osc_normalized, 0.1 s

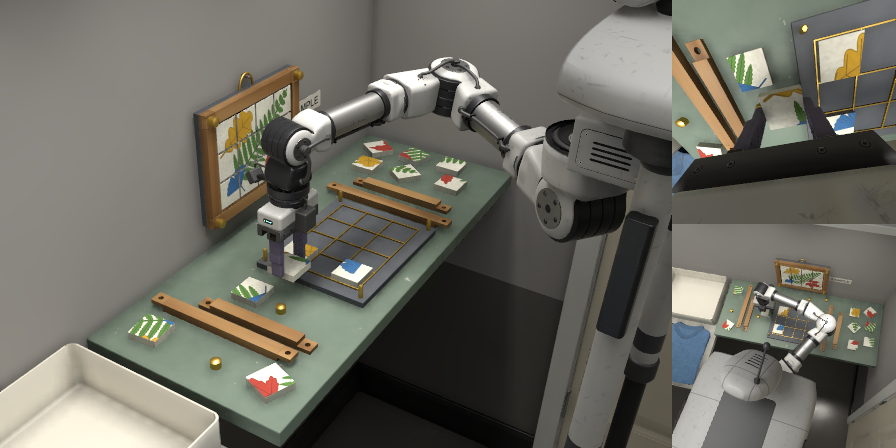R 650 185 69, 0 1 -100, 8 -100 -1, 53. Base. Camera -57 1033 827, 50 -69 -53, -81 -59 2

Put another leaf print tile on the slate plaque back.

[-0.017, -0.129, -0.013, 0.000, 0.000, 0.000, 0.22, 0.000, 0.000, 0.000]
